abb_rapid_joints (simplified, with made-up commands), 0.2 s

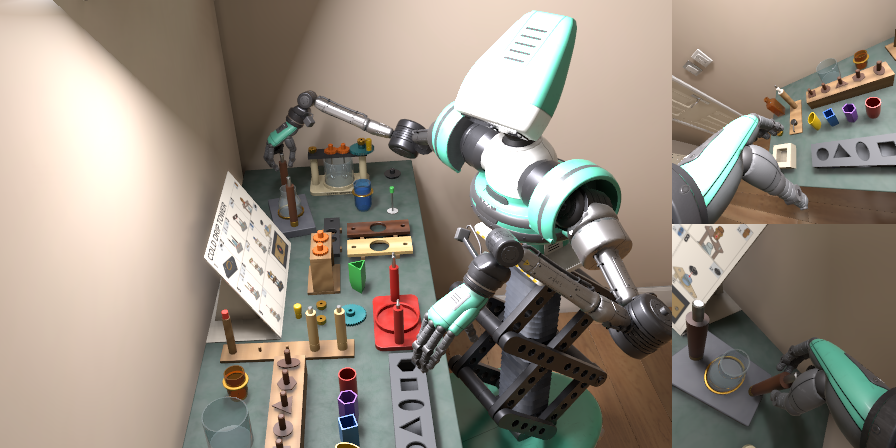R joints 10 61 40 67 62 -80 -30, 397 -717 163, -1 0 -100, 98 -18 -1, 30, tips 15 24 125, 24 69 125, 7 69 125, -10 40 66, -21 40 59. L joints 36 68 4 117 68 -94 24, 470 371 309, 0 0 -100, -100 0 0, 96, tips 15 12 123, 21 -106 124, 4 -106 125, -12 -107 122, -28 -104 102. Torso joints 230. Base. Camera 991 1209 1226, -31 -78 -54, -91 41 -8
T_ROB_R: MoveAbsJ [9.8,61.1,40.5,67.1,62.1,-79.5,-30.3], v10, fine, tool0;
T_ROB_R: g_MoveTo 29.8;
T_ROB_R: Set_thumb [15.0,24.3,124.7];
T_ROB_R: Set_index [24.0,68.8,125.4];
T_ROB_R: Set_middle [6.7,69.5,125.5];
T_ROB_R: Set_ring [-9.7,40.2,65.7];
T_ROB_R: Set_little [-21.3,39.6,58.7];
T_ROB_L: MoveAbsJ [35.7,68.3,3.7,117.1,68.1,-94.3,23.8], v10, fine, tool0;
T_ROB_L: g_MoveTo 96.0;
T_ROB_L: Set_thumb [15.1,12.1,123.1];
T_ROB_L: Set_index [21.1,-105.7,124.2];
T_ROB_L: Set_middle [4.0,-106.2,125.3];
T_ROB_L: Set_ring [-12.5,-106.9,121.5];
T_ROB_L: Set_little [-28.1,-104.4,102.2];
Set_torso [229.7];
Set_base [0.0,0.0,0.0];

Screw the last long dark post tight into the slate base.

T_ROB_R: MoveAbsJ [19.8,66.4,30.7,53.1,73.6,-84.0,-52.8], v300, fine, tool0;
T_ROB_R: g_MoveTo 30.2;
T_ROB_R: Set_thumb [15.1,24.4,124.7];
T_ROB_R: Set_index [23.9,68.9,125.4];
T_ROB_R: Set_middle [6.7,69.9,125.5];
T_ROB_R: Set_ring [-9.8,40.3,65.8];
T_ROB_R: Set_little [-21.3,38.6,59.7];
T_ROB_L: MoveAbsJ [35.6,68.3,3.8,117.2,68.2,-94.3,23.8], v10, fine, tool0;
Set_base [0.0,-0.2,0.0];
